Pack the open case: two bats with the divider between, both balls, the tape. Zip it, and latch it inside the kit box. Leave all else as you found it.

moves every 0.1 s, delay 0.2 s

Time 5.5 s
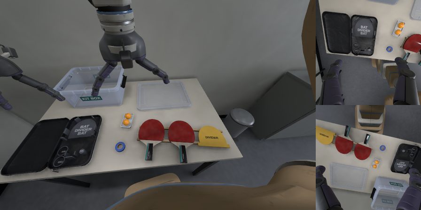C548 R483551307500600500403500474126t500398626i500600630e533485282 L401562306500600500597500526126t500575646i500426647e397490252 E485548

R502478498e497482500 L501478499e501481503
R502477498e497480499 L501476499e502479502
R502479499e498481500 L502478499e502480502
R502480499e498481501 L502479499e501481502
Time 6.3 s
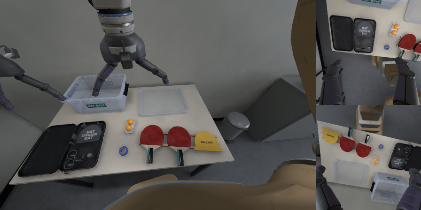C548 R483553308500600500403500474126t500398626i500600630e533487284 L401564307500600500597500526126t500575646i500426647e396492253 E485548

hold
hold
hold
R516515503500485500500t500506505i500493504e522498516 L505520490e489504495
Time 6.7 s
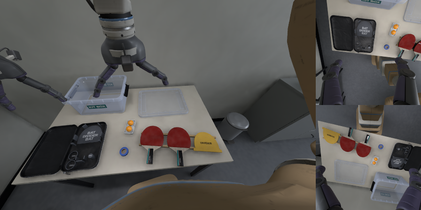C548 R483553308500600500403500474126t500398626i500600630e533488284 L401564307500600500597500526126t500575646i500426647e396493253 E485548

R530533507500470500500t500512510i500487508e540497528 L509543481e477512491
R536541507500464501500t500512510i500487508e542503530 L512552478
R535539507500465501500t500505505i500497502e534508526 L511548479
R534538507500464500500t500508504i500487506e529513525 L507542483
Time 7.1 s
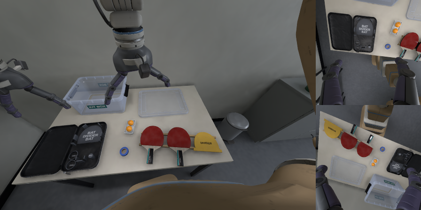C548 R491563311501600500415501448126t500406633i500592635e546487293 L403577302500600500597500526126t500575646i500426647e389497250 E485548

R534539508500464500500t500504503i500496503 L505533488
R534539508500465500500t500511505i500484507 L503517494
R535539508500465500500t500521508i500467509
R535539508500464500500t500501501i500497502
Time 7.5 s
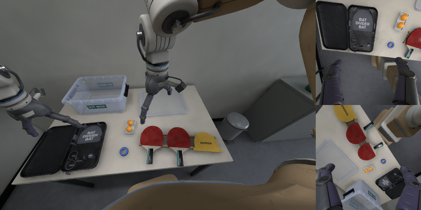C548 R505580314500600500453500412126t500414639i500583640e559493303 L406594296500600500597500526126t500575646i500426647e383505250 E485548

R534538508501464500500t500495499i500511497
R534539509501464500500t500488495i500521493
R534539509501464500500t500494497
R534538508500464500500e524531516
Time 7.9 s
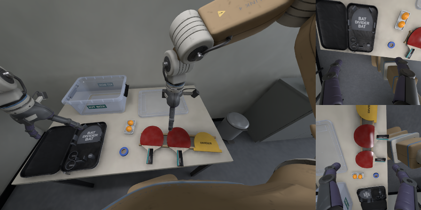C548 R521600319500600500512500401126t500418641i500580643e567501309 L405594296500600500597500526126t500575646i500426647e383505250 E485548

R534538508500465500500e529540517
R534538508501465500500e530543514
R534539508501464500500e528540509
R533538508501464500500e528540505
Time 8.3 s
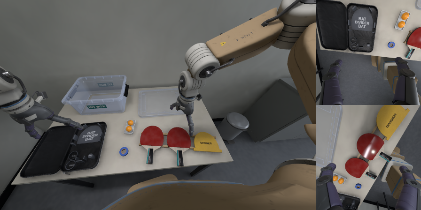C548 R533615322500600499555500417126t500414639i500584640e580516315 L405594296500600500597500526126t500575646i500426647e383505250 E485548

R533538508501464500500e529542501
R533538508501464500500e527538497
R531538508501465500500e522535496
R523533506501474500500e513526496 Le501499503
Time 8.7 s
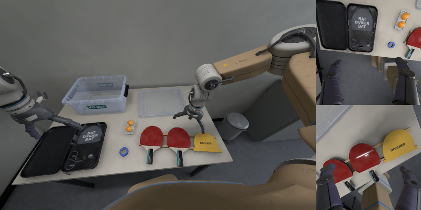C548 R547633326500600499590500457126t500414639i500584640e592534316 L405594296500600500597500526126t500575646i500426647e383505250 E485548

R517528503501482500500e507523497
R509516501501491500500
R502504500
hold
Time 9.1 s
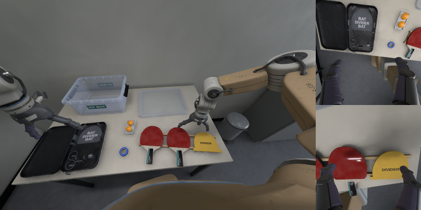C548 R557648328500600499600500490126t500414639i500584640e596543314 L405594296500600500597500526126t500575646i500426647e382505250 E485548

hold
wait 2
R500498498
R499497498 L501498498
hold
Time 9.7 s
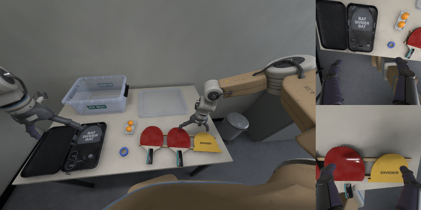C548 R557648329500600500600500491126t500414639i500584640e597544314 L405595296500600500597500526126t500575646i500426647e382505250 E485548

L500498498
hold
hold
B500504501
B499516503
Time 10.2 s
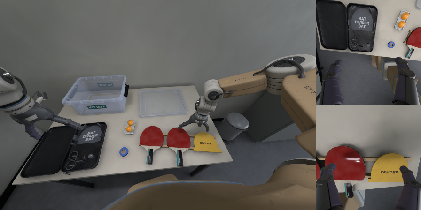C548 R556648329500600500600500491126t500414639i500584640e597543314 L405594296500600500597500526126t500575646i500426647e382505250 E485548

R499498498 B498531505
B497541507
B497541508
B497532506
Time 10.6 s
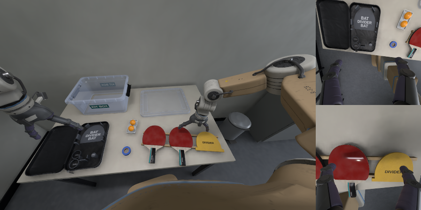C548 R555648328499600500600501491126t500414639i500584640e591543313 L404594296500600500597500526126t500575646i500426647e377505248 E485548

L506498500500500501500 B499516503
L508497501
hold
hold
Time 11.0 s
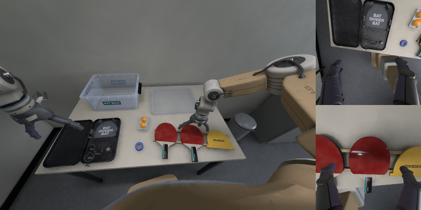C548 R558647329500600500600500491126t500414639i500584640e600544315 L407595296500600500597500526126t500575646i500426647e386505252 E485548

hold
hold
hold
hold
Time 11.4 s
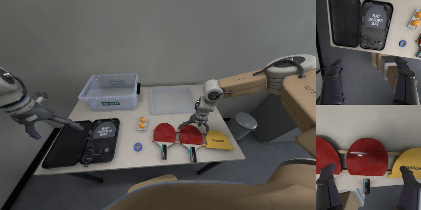C548 R556648328500600500600500491126t500414639i500584640e597543314 L405594296500600500597500526126t500575646i500426647e382505250 E485548

hold
R501515500
R500529501500499500500
R500529501
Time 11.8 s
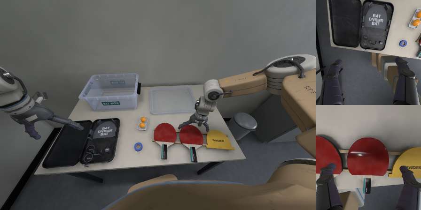C548 R556650329500600500600500491126t500414639i500584640e596545314 L405594296500600500597500526126t500575646i500426647e382505250 E485548

R500523500
R500517499
R500512499
R500506499
